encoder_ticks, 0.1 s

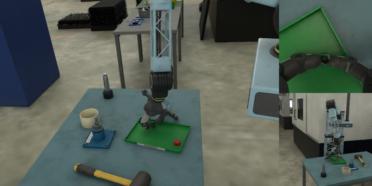R joints 26 66 15 122 37 -31 64, 576 -140 869, 24 -19 -95, -53 -85 3, 15, tips 0 -21 157, 30 116 165, 0 17 159, -30 115 165. Torso joints 781. Camera 170 774 1591, 40 -78 -48, -91 -41 -9
2340,2804,2214,3438,2471,1695,2777,15,0,-21,157,30,116,165,0,17,159,-30,115,165,781

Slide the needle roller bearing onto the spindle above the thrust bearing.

2340,2801,2214,3439,2472,1696,2776,0,0,-6,149,30,110,169,0,-4,147,-30,109,169,781
